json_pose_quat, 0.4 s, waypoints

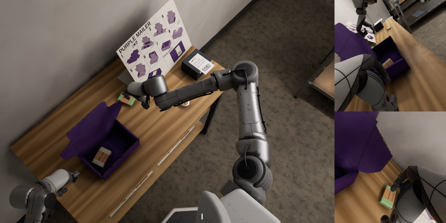R 677 -263 112, -1 0 -100, 97 26 0, 39, tips 13 13 129, 16 89 130, 6 47 80, -11 44 71. L 598 191 117, 0 0 -100, -10 99 0, 17, tips 16 -27 122, 18 -74 123, 7 -47 80, -11 -44 71. Base. Camera 170 115 1303, 27 -33 -90, -74 -67 2
{"right": {"position": [0.677, -0.263, 0.112], "rotation": [0.004, -0.609, -0.793, 0.000], "gripper": 0.039, "thumb": [0.013, 0.013, 0.129], "index": [0.016, 0.089, 0.130], "middle": [0.006, 0.047, 0.080], "ring": [-0.011, 0.044, 0.071]}, "left": {"position": [0.598, 0.191, 0.117], "rotation": [0.001, 0.052, -0.999, -0.001], "gripper": 0.017, "thumb": [0.016, -0.027, 0.122], "index": [0.018, -0.074, 0.123], "middle": [0.007, -0.047, 0.080], "ring": [-0.011, -0.044, 0.071]}, "base": [0.000, 0.000, 0.000]}

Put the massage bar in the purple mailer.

{"right": {"position": [0.760, -0.273, 0.102], "rotation": [0.000, -0.610, -0.793, -0.001], "index": [0.017, 0.089, 0.130], "ring": [-0.011, 0.044, 0.070]}, "left": {"position": [0.598, 0.192, 0.117]}}
